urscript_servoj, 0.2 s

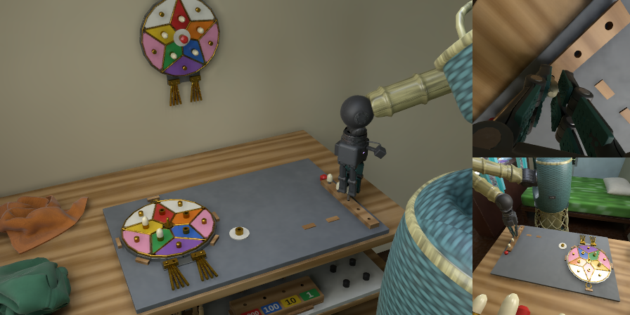R joints 135 56 43 127 -75 -71 42, 573 -267 854, -1 1 -100, -28 96 1, 12. Torso joints 486. Camera -221 667 1626, 72 -49 -49, -58 -81 -3
servoj([2.3584, 0.9812, 0.7522, 2.2252, -1.3007, -1.2322, 0.7356])
rq_move(228)
set_torso([0.486])

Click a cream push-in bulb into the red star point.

servoj([2.3627, 0.9351, 0.7919, 2.1937, -1.2474, -1.2470, 0.7380])
rq_move(255)
